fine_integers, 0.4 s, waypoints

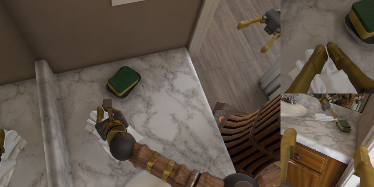R 351 -9 141, 45 89 -8, 89 -45 -1, 100. L 663 437 39, 66 -44 -61, -48 -87 12, 2. Camera 422 655 841, 19 -38 -91, -86 -50 3
35117,-865,14067,-16116,-9878,-14869,10000,66292,43687,3936,24958,-5616,11831,180

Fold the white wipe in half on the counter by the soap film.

35124,-925,14082,-16126,-9876,-14868,10000,66547,45895,5897,26030,-1076,11469,576
